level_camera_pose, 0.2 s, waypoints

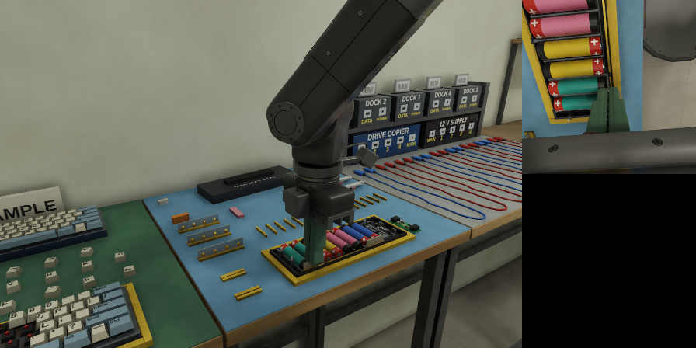R 76 303 473, 0 100 0, 49 0 -87, 1. Base. Camera 337, -1 34 94, 100 2 0
R519576368500600500549500413001 B500500500

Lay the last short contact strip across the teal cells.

R519576368500600500549500413013
